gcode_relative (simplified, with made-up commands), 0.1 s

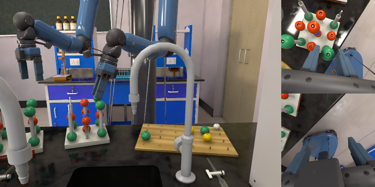R 487 -250 1002, 0 0 -100, -10 -99 0, 94. L 449 55 949, 28 -24 -93, -66 -75 -1, 41. Base. Camera 1067 521 1135, -88 -40 -24, -41 91 -1

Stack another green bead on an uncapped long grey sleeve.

T2 G91 G1 X0.4 Y4.5 Z11.5 A0.0 B-0.1 C0.5 S41.5
